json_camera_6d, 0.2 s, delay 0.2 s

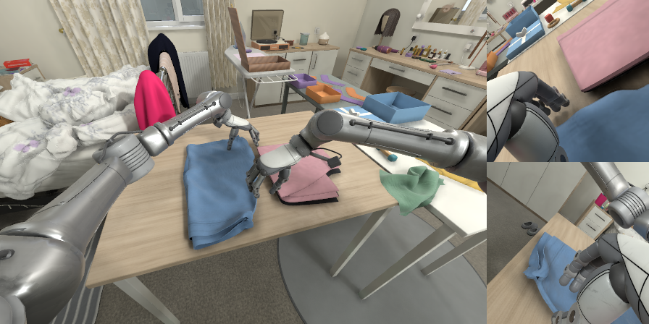R 62 84 549, -20 78 59, -95 1 -33, 34, tips 14 25 134, 25 76 135, 6 76 135, -12 76 132. L 0 -71 824, 6 77 63, -95 24 -19, 104, tips 9 11 133, 25 -110 136, 7 -112 135, -11 -113 131. Base. Camera 1259, 0 -76 -65
{"right": {"position": [0.062, 0.084, 0.549], "rotation": [0.260, 0.626, -0.735, -0.946, 0.011, -0.325], "gripper": 0.034, "thumb": [0.014, 0.025, 0.134], "index": [0.025, 0.076, 0.135], "middle": [0.006, 0.076, 0.135], "ring": [-0.012, 0.076, 0.132]}, "left": {"position": [0.000, -0.071, 0.824], "rotation": [0.298, 0.592, -0.749, -0.953, 0.235, -0.193], "gripper": 0.104, "thumb": [0.009, 0.011, 0.133], "index": [0.025, -0.110, 0.136], "middle": [0.007, -0.112, 0.135], "ring": [-0.011, -0.113, 0.131]}, "base": [0.000, 0.000, 0.000]}

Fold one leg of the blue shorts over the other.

{"right": {"position": [0.062, 0.084, 0.549], "rotation": [0.260, 0.626, -0.735, -0.946, 0.011, -0.325], "gripper": 0.034, "thumb": [0.014, 0.026, 0.134], "index": [0.025, 0.076, 0.135], "middle": [0.006, 0.077, 0.135], "ring": [-0.012, 0.076, 0.132]}, "left": {"position": [0.003, -0.071, 0.825], "rotation": [0.298, 0.591, -0.750, -0.953, 0.236, -0.192], "gripper": 0.089, "thumb": [0.010, 0.004, 0.135], "index": [0.025, -0.112, 0.135], "middle": [0.006, -0.112, 0.135], "ring": [-0.011, -0.113, 0.131]}, "base": [0.000, 0.000, 0.000]}
